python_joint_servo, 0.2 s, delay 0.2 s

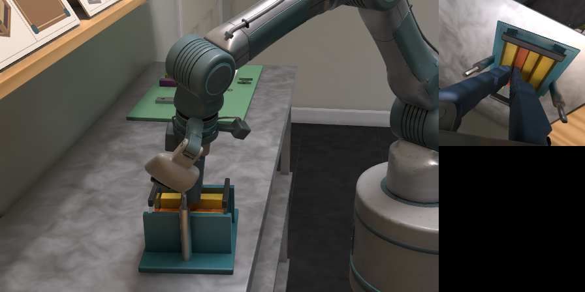R joints -66 32 77 -16 77 47, 332 518 85, 21 -19 -96, -37 89 -26, 4. Torso joints 16. Base. Camera -118 1296 574, 41 -81 -41, -90 -44 -2
arm.servo_j([-1.155, 0.552, 1.342, -0.279, 1.346, 0.826])
arm.gripper.move(0.004)
torso.move(0.016)
base.move(0.000, 0.000, 0.000)

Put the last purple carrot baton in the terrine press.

arm.servo_j([-1.123, 0.476, 1.350, -0.142, 1.273, 0.767])
arm.gripper.move(0.007)
